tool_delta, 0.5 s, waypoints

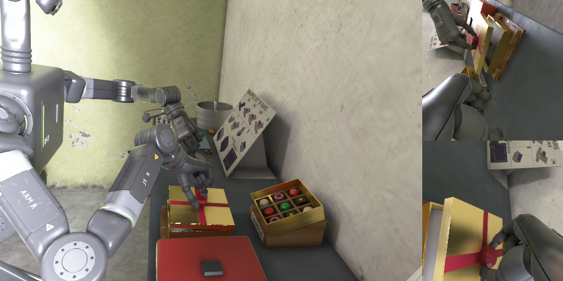R 8 442 729, 39 90 -18, 46 -2 89, 18, tips 15 24 124, 15 69 125, 6 45 66, -10 41 59, -21 41 53. L -24 430 994, 52 85 8, -14 -1 99, 19, tips 15 -23 124, 15 -71 126, 6 -43 74, -10 -40 66, -21 -39 60. Base. Camera 542, 3 35 94, 100 -8 0

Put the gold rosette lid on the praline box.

R509501512500500500485t500506499i501494499m500500500r500500500l500500500 L500500500500500500501t500499500i500501500m500500500r500500500l500500499 B500500500
